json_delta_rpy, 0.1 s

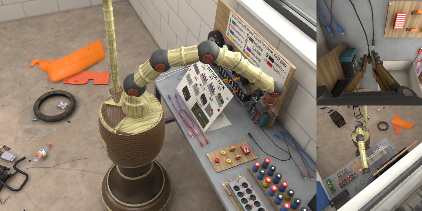R 666 -293 125, -2 16 -99, -100 -5 1, 12. Base. Camera -317 -1193 1483, 26 64 -72, 93 -37 1

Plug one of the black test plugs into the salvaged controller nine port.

{"arm": {"position": {"x": -1.1, "y": 22.3, "z": 4.5}, "rotation": {"roll": 0.1, "pitch": 0.4, "yaw": -6.9}, "grip": 0.05}}
